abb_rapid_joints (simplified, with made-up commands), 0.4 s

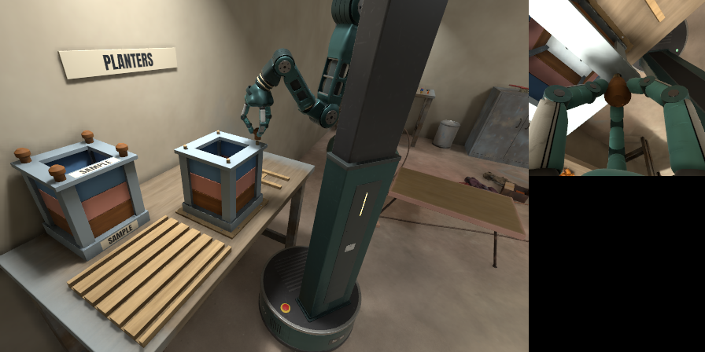R joints -92 1 139 -25 -105 -155, 116 293 1084, 0 0 -100, -61 -79 0, 27, tips 0 -21 152, 20 11 152, -19 11 152. Torso joints 844. Base. Camera -678 645 1398, 78 -38 -50, -41 -91 6
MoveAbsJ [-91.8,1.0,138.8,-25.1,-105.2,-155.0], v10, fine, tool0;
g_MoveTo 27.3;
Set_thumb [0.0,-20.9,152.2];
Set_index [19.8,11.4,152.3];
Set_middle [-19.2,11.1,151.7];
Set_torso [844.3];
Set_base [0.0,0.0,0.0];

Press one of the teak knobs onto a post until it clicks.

MoveAbsJ [-92.6,-0.6,137.4,-26.0,-102.4,-153.7], v30, fine, tool0;
g_MoveTo 11.8;
Set_thumb [0.0,0.8,140.8];
Set_index [-7.6,-6.0,134.8];
Set_middle [7.2,-2.8,135.4];
